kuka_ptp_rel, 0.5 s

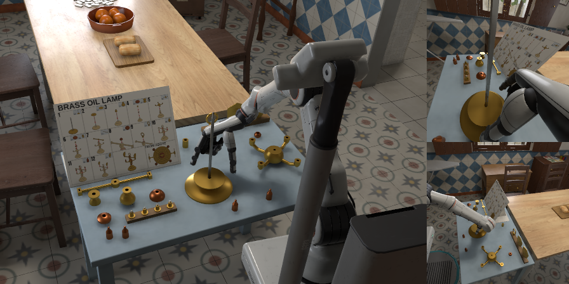R joints 2 36 97 31 71 -104, 581 161 833, -37 20 -91, 50 87 -2, 88, tips 22 -8 177, 21 141 178, 9 62 105, -14 58 92, -30 56 84. Torso joints 462. Camera -686 578 1975, 75 -24 -62, -27 -96 5

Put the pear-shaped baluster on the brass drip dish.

PTP_REL {A1 -1.46, A2 0.09, A3 -2.92, A4 -1.41, A5 1.57, A6 2.56}
GRIP(76.2)
SET_thumb({thumb_x -1.1, thumb_y 8.9, thumb_z 0.0})
SET_index({index_x 0.0, index_y -10.1, index_z 0.0})
SET_ring({ring_x 0.0, ring_y -1.1, ring_z 0.8})
SET_little({little_x -0.8, little_y -1.0, little_z 0.1})
